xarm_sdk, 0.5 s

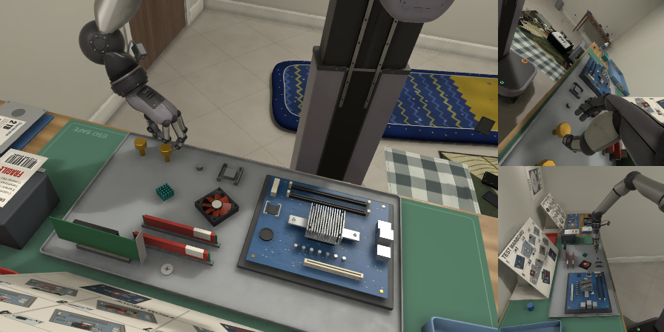R 302 -481 868, 0 -2 -100, 42 91 -2, 35, tips 13 16 104, 20 63 105, 5 63 105, -9 34 56. Base. Camera 832 -347 1361, -69 4 -73, 0 100 6
arm.set_servo_cartesian([302.4, -480.5, 868.5, -179.0, 0.6, 154.9])
arm.set_gripper_position(365)
arm.move_thumb(12.9, 15.6, 104.2)
arm.move_index(19.7, 63.1, 105.1)
arm.move_middle(4.8, 62.6, 104.8)
arm.move_ring(-8.6, 33.9, 55.9)
base.move(0.0, 0.0, 0.0)

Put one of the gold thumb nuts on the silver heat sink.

arm.set_servo_cartesian([299.2, -484.3, 860.8, -180.0, -0.1, 154.6])
arm.set_gripper_position(369)
arm.move_thumb(13.0, 15.3, 104.3)
arm.move_index(19.7, 62.9, 105.1)
arm.move_middle(4.8, 62.7, 104.8)
arm.move_ring(-9.1, 33.9, 55.5)
base.move(0.0, 0.1, 0.0)
